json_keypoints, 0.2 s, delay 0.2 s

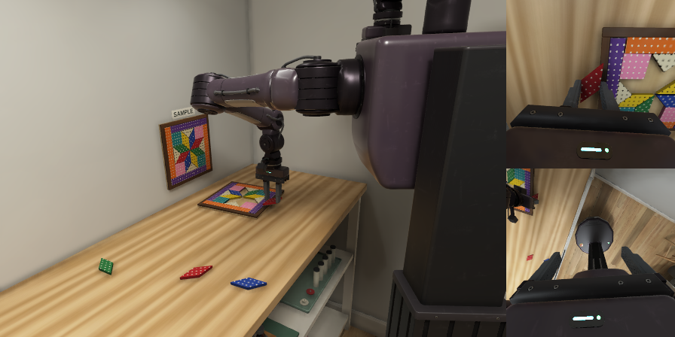R 307 27 471, 0 0 -100, 0 -100 0, 110. L 443 329 47, 0 0 -100, 47 88 0, 34. Base. Camera -601 308 528, 94 8 -33, 7 -100 -4
{"right": {"points": [307.2, 27.7, 591.2, 306.9, 92.5, 471.1, 307.0, -37.5, 471.4]}, "left": {"points": [443.1, 328.5, 166.8, 455.1, 352.3, 46.8, 430.0, 305.0, 46.8]}, "base": [0.0, 0.0, 0.000]}

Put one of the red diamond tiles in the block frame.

{"right": {"points": [306.9, 27.8, 591.3, 306.7, 92.5, 471.1, 306.8, -37.5, 471.4]}, "left": {"points": [522.7, 398.6, 166.4, 521.6, 420.9, 46.4, 522.6, 376.8, 46.3]}, "base": [0.1, 0.0, 0.000]}
